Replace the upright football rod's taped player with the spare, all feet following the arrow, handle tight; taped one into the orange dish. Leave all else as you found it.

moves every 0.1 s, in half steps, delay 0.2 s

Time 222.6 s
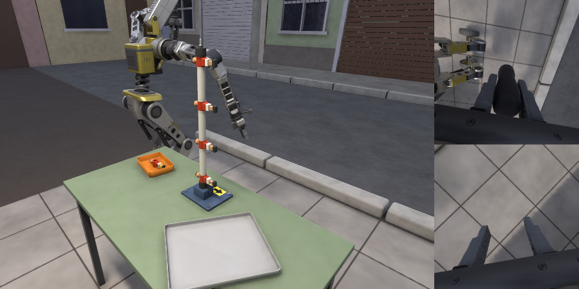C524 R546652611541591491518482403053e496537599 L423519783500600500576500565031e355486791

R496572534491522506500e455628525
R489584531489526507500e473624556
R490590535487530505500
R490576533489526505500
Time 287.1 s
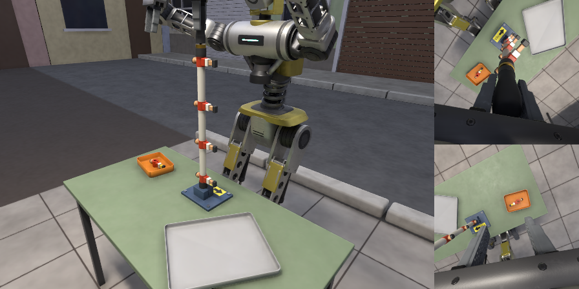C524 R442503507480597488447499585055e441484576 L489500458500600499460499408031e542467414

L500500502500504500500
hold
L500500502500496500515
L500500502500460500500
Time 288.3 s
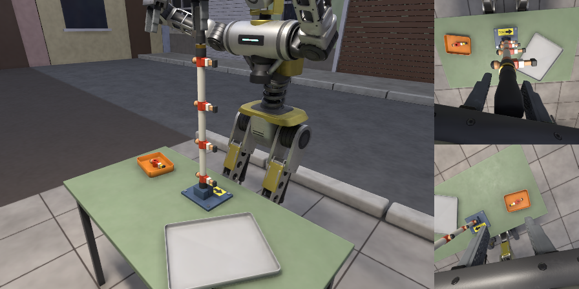C524 R442503507480597488447499585055e441484576 L489500458501600499554499416046e546461417

L500498500500398500500
L500498500500398500500e518472524
L500500500500398500500
L500500502500398500500e519472528
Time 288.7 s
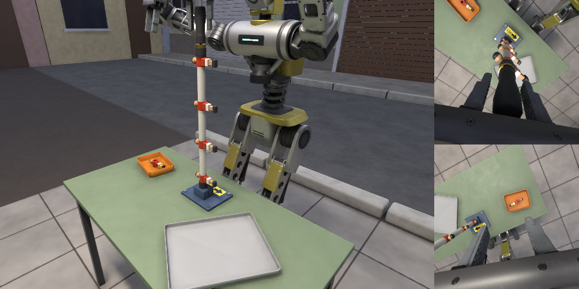C524 R442503507480597488447499585055e441484576 L489500458501600500598499478046e550455421

L500500500500396500500
L500500500500396500500
L500500500500398500500e516474533
L500500500500398500500
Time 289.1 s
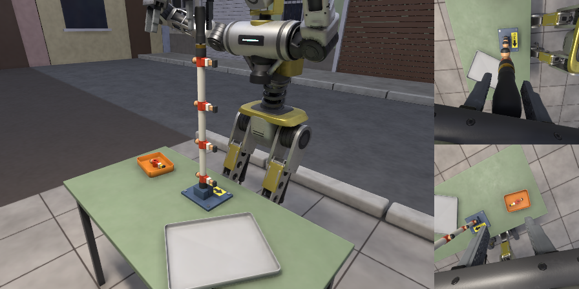C524 R442503507480597488447499585055e441484576 L489500458500600500584499554046e554449427

L500498500498398500500
L500500500500398500500e507488519
L500500500500398500500e502498501
L500500500500398500500e499502496
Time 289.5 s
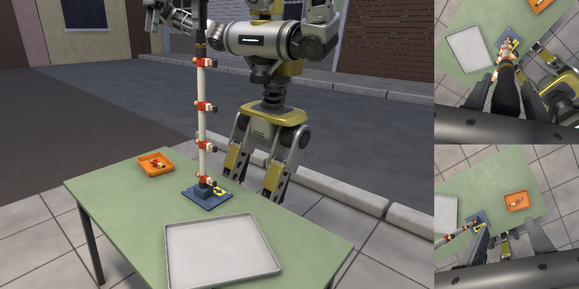C524 R442503507480597488447499585055e441484576 L489500458500600500522500598046e557444434

L500500500500398500500e500502498
L500500500500398500500e500500502
L500500500500398500500e500500498
L500500500500396500500e500498500
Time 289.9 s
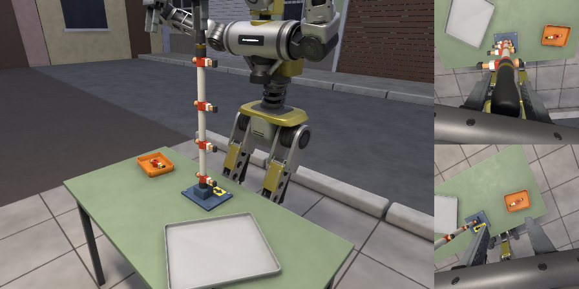C524 R442503507480597488447499585055e441484576 L489500458500600501447499585046e557444434

L500500500500396500500e501498504
L500500500500398500500e499500502
L500498500500398500500e497502497
L500498500500398500500e498502499
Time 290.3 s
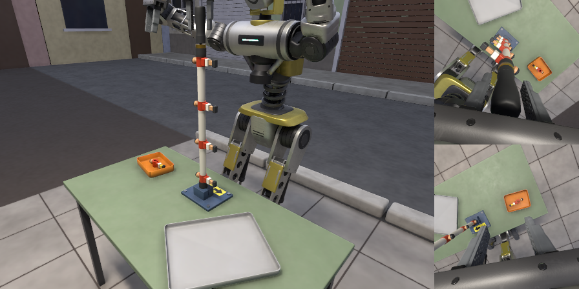C524 R442503507480597488447499585055e441484576 L489500458499600500403499522046e558443435

L500500500500406500480e499498504
L500500500500478500500
L500500502500560500500
L500502500500600500500
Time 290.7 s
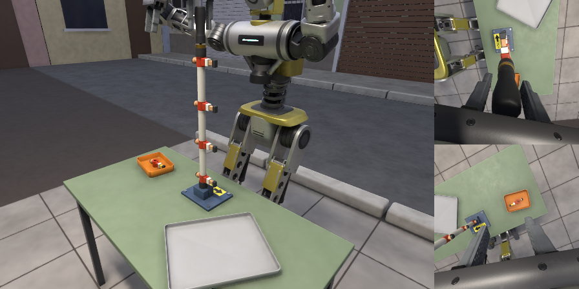C524 R442503507480597488447499585055e441484576 L489500458499600500410499457032e558443435

L500502500500610500500
L498502500500610500494
L498502500500608500500
L498502500500608500500
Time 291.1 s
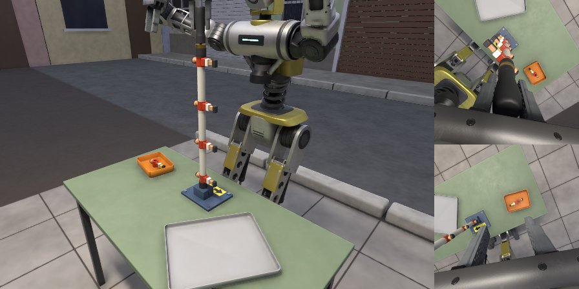C524 R442503507480597488447499585055e441484576 L490500458499600500404499529031e555448427

L496502501500610500500e480528478
L496502501500610500500
L496502501500608500500
L496502501500608500500
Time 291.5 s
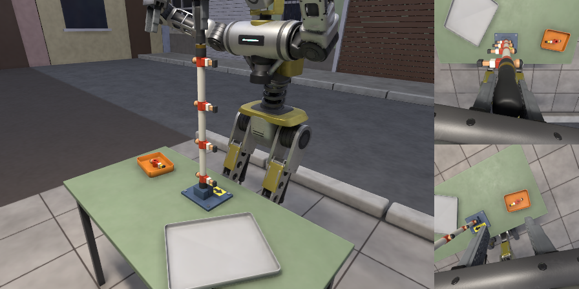C524 R442503507480597488447499585055e441484576 L490500458499600500457499590031e551455421

L496502501500610500500
L497502503500610500500e479524489
L495502503500608500500
L495502503500608500500e489510498
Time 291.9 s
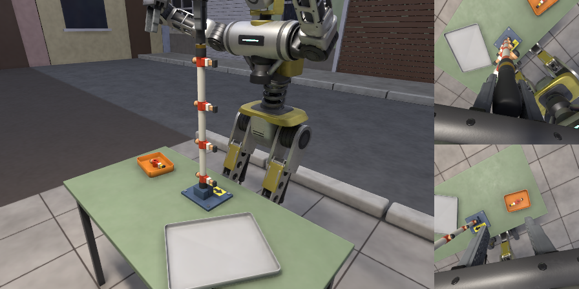C524 R442503507480597488447499585055e441484576 L490500458500600501537499593031e546462416

L495502503500610500500e497500505
L497502505500610500500e497500503
L497502505500610500500e499498502
L497502505500610500500e496500501
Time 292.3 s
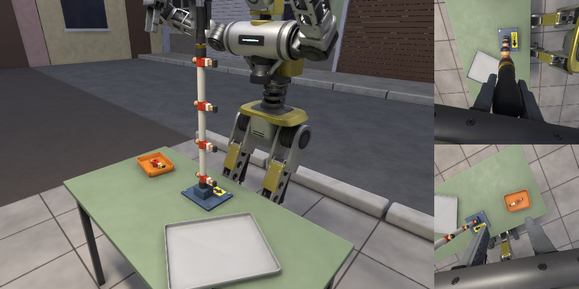C524 R442503507480597488447499585055e441484576 L490500458501600500593499536031e544464415

L497502505500608500500e498500500
L497502505500608500500e499500502
L499502504500610502500e498502500
L499502504500610502500e500498502
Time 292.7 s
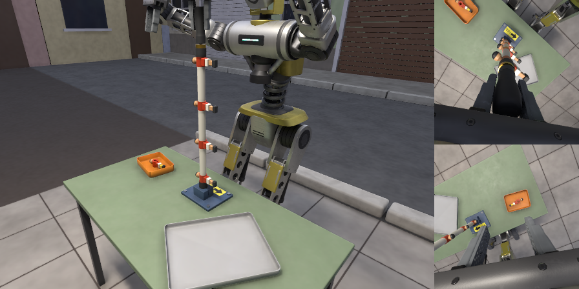C524 R442503507480597488447499585055e441484576 L489500458501600500590499456031e544465415

L499502504500610500500e498500500
L499502504500610500500e500500500
L501502504500610500500
L501502504500608500500e487522491
